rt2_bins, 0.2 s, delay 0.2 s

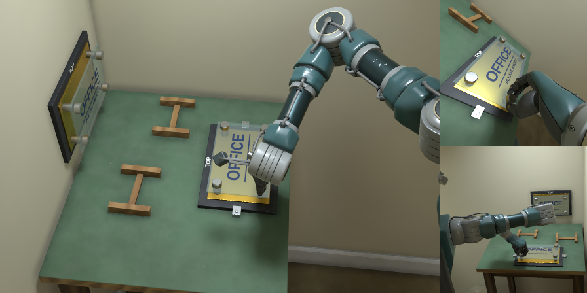R 321 -380 908, 0 0 -100, -36 -93 0, 16, tips 15 29 124, 25 60 126, 6 62 125, -10 43 56, -22 42 51. Base. Camera 597 399 1919, -15 -67 -73, -98 21 1

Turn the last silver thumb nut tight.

0 128 128 128 128 128 165 207 127 123 129 128 132 129 128 131 129 128 128 128 128 128 128 128 128 128
